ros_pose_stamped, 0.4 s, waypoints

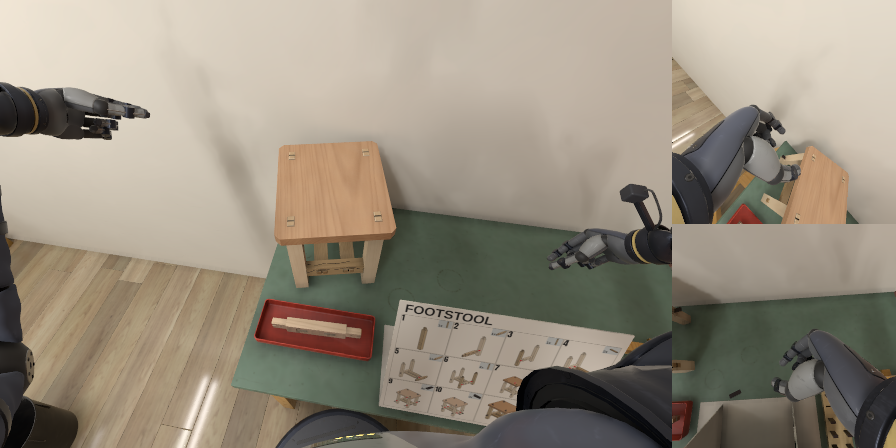R 336 -544 263, 7 62 -79, 63 -63 -44, 11, tips 15 28 124, 15 65 126, 7 44 74, -10 40 66, -21 39 60. L 661 201 524, 22 -86 -45, -83 -41 38, 37, tips 15 -11 125, 15 -82 125, 6 -43 74, -10 -40 66, -21 -39 59. Base. Head -14 54. Camera 121 -17 842, 58 -14 -80, -24 -97 0
right_pose: {position: {x: 0.3357, y: -0.5436, z: 0.2628}, orientation: {x: -0.893, y: -0.309, z: -0.140, w: 0.296}}
right_gripper: {position: 0.0109}
right_thumb: {thumb_x: 0.0154, thumb_y: 0.0285, thumb_z: 0.1244}
right_index: {index_x: 0.0153, index_y: 0.0650, index_z: 0.1259}
right_middle: {middle_x: 0.0066, middle_y: 0.0436, middle_z: 0.0738}
right_ring: {ring_x: -0.0096, ring_y: 0.0400, ring_z: 0.0661}
right_little: {little_x: -0.0209, little_y: 0.0392, little_z: 0.0599}
left_pose: {position: {x: 0.6613, y: 0.2013, z: 0.5241}, orientation: {x: 0.771, y: -0.364, z: 0.331, w: 0.404}}
left_gripper: {position: 0.0367}
left_thumb: {thumb_x: 0.0150, thumb_y: -0.0108, thumb_z: 0.1246}
left_index: {index_x: 0.0154, index_y: -0.0818, index_z: 0.1252}
left_middle: {middle_x: 0.0058, middle_y: -0.0433, middle_z: 0.0740}
left_ring: {ring_x: -0.0096, ring_y: -0.0404, ring_z: 0.0658}
left_little: {little_x: -0.0209, little_y: -0.0393, little_z: 0.0592}
base: {forward: 0.0000, left: 0.0000, turn_left: 0.000}
head: {pan: -0.238, tilt: 0.935}

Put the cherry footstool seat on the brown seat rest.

right_pose: {position: {x: 0.3891, y: -0.4903, z: 0.2864}, orientation: {x: -0.904, y: -0.235, z: -0.134, w: 0.330}}
right_thumb: {thumb_x: 0.0153, thumb_y: 0.0286, thumb_z: 0.1244}
right_index: {index_x: 0.0152, index_y: 0.0650, index_z: 0.1258}
right_middle: {middle_x: 0.0065, middle_y: 0.0438, middle_z: 0.0734}
right_ring: {ring_x: -0.0097, ring_y: 0.0406, ring_z: 0.0653}
right_little: {little_x: -0.0206, little_y: 0.0392, little_z: 0.0599}
left_pose: {position: {x: 0.6616, y: 0.2014, z: 0.5239}, orientation: {x: 0.771, y: -0.364, z: 0.331, w: 0.404}}
left_gripper: {position: 0.0369}
left_thumb: {thumb_x: 0.0154, thumb_y: -0.0106, thumb_z: 0.1245}
left_index: {index_x: 0.0161, index_y: -0.0820, index_z: 0.1253}
left_middle: {middle_x: 0.0058, middle_y: -0.0435, middle_z: 0.0736}
left_ring: {ring_x: -0.0097, ring_y: -0.0399, ring_z: 0.0652}
left_little: {little_x: -0.0215, little_y: -0.0394, little_z: 0.0587}
base: {forward: 0.0000, left: -0.0001, turn_left: 0.000}
